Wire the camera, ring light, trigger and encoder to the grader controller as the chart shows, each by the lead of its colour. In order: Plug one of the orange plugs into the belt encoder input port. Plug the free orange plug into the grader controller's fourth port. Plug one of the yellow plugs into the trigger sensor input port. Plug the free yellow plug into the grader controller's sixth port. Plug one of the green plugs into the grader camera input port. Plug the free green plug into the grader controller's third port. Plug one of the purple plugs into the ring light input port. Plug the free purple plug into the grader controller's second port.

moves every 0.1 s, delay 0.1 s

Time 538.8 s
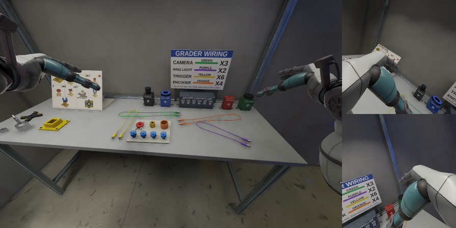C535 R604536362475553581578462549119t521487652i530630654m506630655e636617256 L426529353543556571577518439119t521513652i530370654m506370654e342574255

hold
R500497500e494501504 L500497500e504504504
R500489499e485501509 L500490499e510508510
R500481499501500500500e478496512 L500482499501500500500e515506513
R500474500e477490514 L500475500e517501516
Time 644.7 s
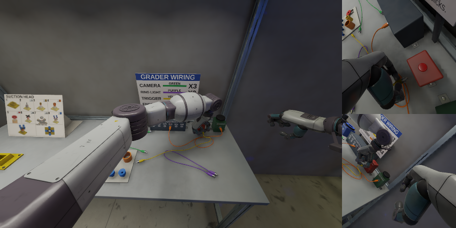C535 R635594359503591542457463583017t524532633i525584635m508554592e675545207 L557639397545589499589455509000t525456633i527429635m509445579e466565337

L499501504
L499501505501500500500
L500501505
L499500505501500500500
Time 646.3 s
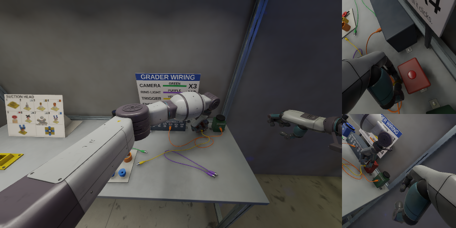C535 R635594359503591542457463583017t524532633i525584635m508554592e676545207 L557640405545589502589455507000t524456633i527429635m509445579e469565337

L500500508
L500500508
L500500508
L501501507
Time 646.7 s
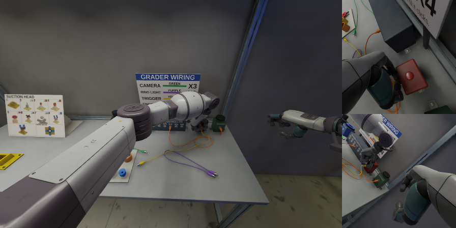C535 R635594359503591542457463582017t524532633i525584635m508554592e676545207 L556640406545589502589455507000t522456633i527429635m509445579e470565337

hold
L500500505
hold
hold
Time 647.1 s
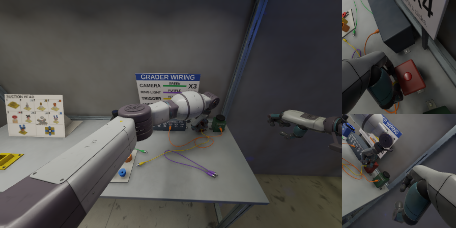C535 R635594359503591542457463582017t524532633i525584635m508554592e676545207 L557640407545589502589455507000t522456633i527429635m509445579e471565337

hold
L500500504
L500500502
L500500500
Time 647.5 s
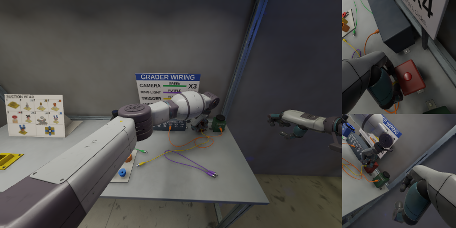C535 R635594359503591542457463582017t524532633i525584635m508554592e676545207 L557640407545589502589455507000t522456633i527429635m509445579e471565337

L500500499
L500500498
hold
hold
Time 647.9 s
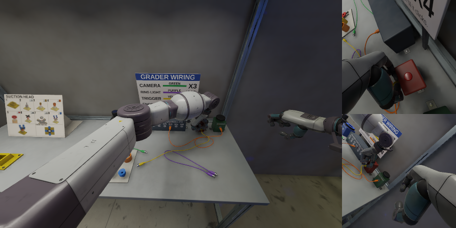C535 R635594359503591542457463583017t524532633i525584635m508554592e675545207 L557640406545589503589455507000t523456633i527429635m509445579e470565336

Lt503492497i502508496
Lt501497499i501503499
Lt500501500i500499500
hold
Lt500501500
Li500499500
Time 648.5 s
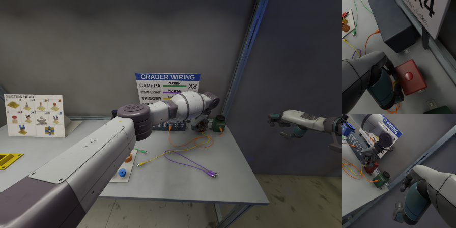C535 R635594359503591542457464583017t524532633i525584635m508554592e675545207 L557640406545589502589455507002t523458633i527427635m509445579e470565336

Lt500503500i500497500
Lt500507500i499492500m500501504
Lt501511501i498489500m500501508
Lt501507500m500502509
Li499496500m500500508
